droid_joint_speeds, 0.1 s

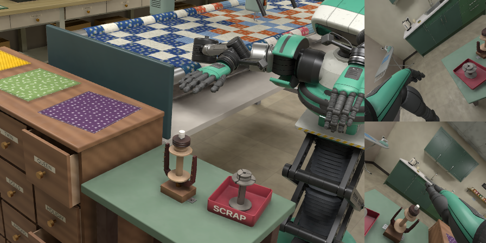R joints 96 73 -64 126 45 -70 59, 575 -254 259, 47 -4 -88, 88 -5 47, 30, tips 56 104 74, 27 144 97, 4 154 102, -17 144 98, -40 123 85. L joints 123 41 -76 105 79 -96 62, 525 103 309, 0 0 -100, -100 0 0, 96, tips 15 12 123, 21 -106 124, 4 -106 125, -13 -107 122, -28 -104 102. Torso joints 172. Base. Camera 1645 346 780, -76 -48 -43, -55 83 6

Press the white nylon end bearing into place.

[0.02, 0.02, 0.03, 0.06, 0.04, -0.05, 0.00, 0.69, 0.000, 0.000, 0.000, 0.000, 0.000, 0.000, 0.000, 0.000, 0.000, 0.000, 0.000, 0.000, 0.000, 0.000, 0.000, 0.00, 0.00, 0.00, 0.00, 0.00, 0.00, 0.00, 0.00, 0.000, 0.000, 0.000, 0.000, 0.000, 0.000, 0.000, 0.000, 0.000, 0.000, 0.000, 0.000, 0.000, 0.000, 0.000, 0.000, 0.000, 0.000, 0.00]
